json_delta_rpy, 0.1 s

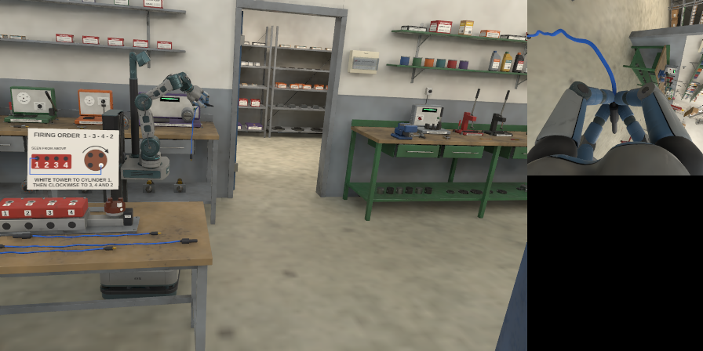R 401 63 502, 55 57 -62, 81 -20 55, 12, tips 0 -14 153, 11 0 152, 0 17 154, -22 0 156. Base. Camera 443 -2606 870, 14 94 -30, 99 -12 7

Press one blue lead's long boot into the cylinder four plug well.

{"arm": {"grip": 0.00}, "base": {"forward": 4.9, "left": 0.0, "turn_left": 0.0}}
